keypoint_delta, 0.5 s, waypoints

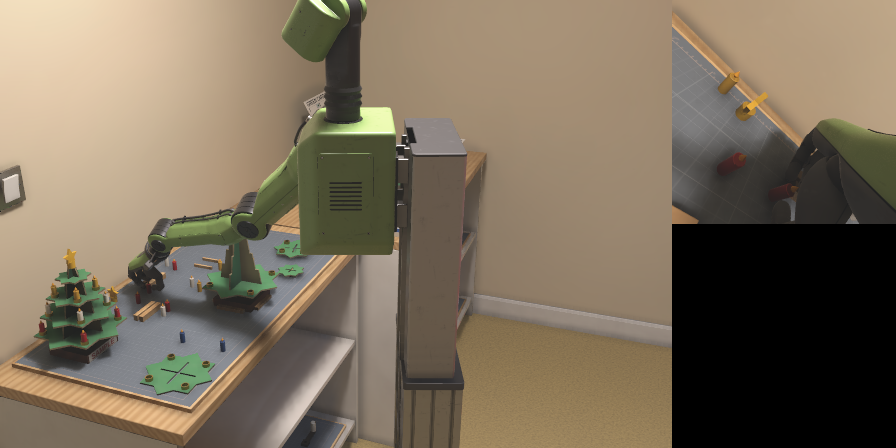R -516 927 1801, 12 97 23, -89 0 46, 13, tips 17 27 106, 17 66 108, 6 43 74, -10 40 66. Base. Camera 949, 0 38 92, 100 1 0

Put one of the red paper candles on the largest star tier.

R499500499494500504507500498t501504500i501496500m500500499r500500500 B500500500
